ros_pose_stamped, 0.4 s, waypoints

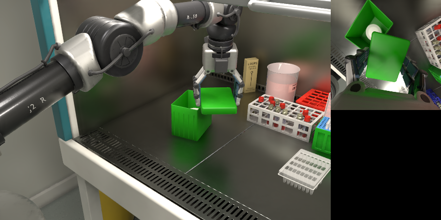R 536 463 142, 1 13 -99, 100 -5 1, 94. Camera 374 -407 562, 1 89 -46, 100 -3 -3
pose: {position: {x: 0.5357, y: 0.4633, z: 0.1418}, orientation: {x: -0.723, y: -0.687, z: -0.049, w: 0.042}}
gripper: {position: 0.0943}

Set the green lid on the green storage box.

pose: {position: {x: 0.4912, y: 0.5110, z: 0.1398}, orientation: {x: -0.822, y: -0.566, z: -0.046, w: 0.047}}
gripper: {position: 0.0844}
